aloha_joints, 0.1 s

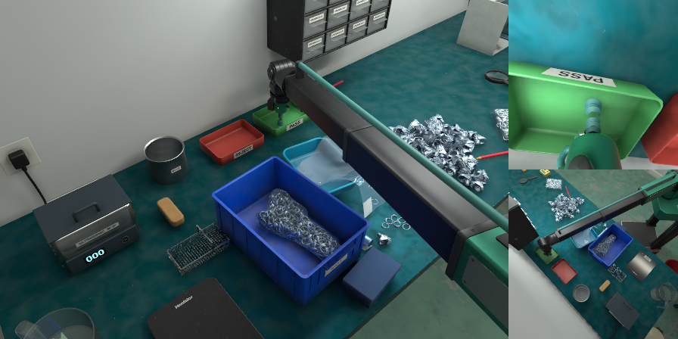R joints -28 83 309 309 0 -83 -42, 1014 508 4, 0 0 -100, -94 34 0, 40. Torso joints 579. Camera -62 425 798, 73 12 -68, 13 -99 -4
[-0.485, 1.451, 0.309, 0.309, 0.002, -1.450, -0.737, 1.00, 0.579]

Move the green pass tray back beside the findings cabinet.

[-0.484, 1.453, 0.308, 0.308, 0.002, -1.453, -0.737, 1.00, 0.579]
